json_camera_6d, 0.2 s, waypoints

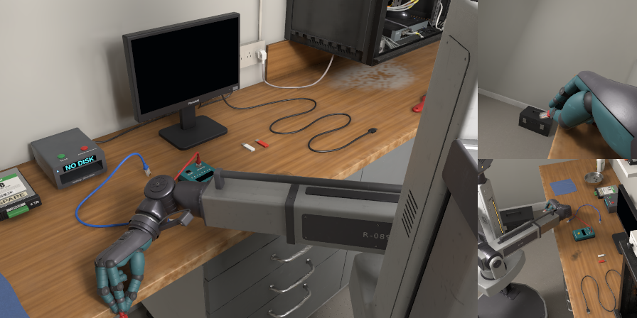R -210 261 753, 6 98 -17, -68 -9 -73, 0, tips 15 41 121, 24 51 120, 6 54 123, -8 30 71, -17 31 64. Camera 636, 0 -84 -54
{"arm": {"position": [-0.210, 0.261, 0.753], "rotation": [0.733, -0.157, -0.661, -0.677, -0.089, -0.730], "gripper": 0.000, "thumb": [0.015, 0.041, 0.121], "index": [0.024, 0.051, 0.120], "middle": [0.006, 0.054, 0.123], "ring": [-0.008, 0.030, 0.071], "little": [-0.017, 0.031, 0.064]}}

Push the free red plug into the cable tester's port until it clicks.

{"arm": {"position": [-0.210, 0.264, 0.755], "rotation": [0.731, -0.160, -0.664, -0.680, -0.086, -0.728], "gripper": 0.005, "thumb": [0.015, 0.037, 0.122], "index": [0.025, 0.059, 0.122], "middle": [0.007, 0.059, 0.123], "ring": [-0.009, 0.031, 0.075], "little": [-0.017, 0.031, 0.066]}}
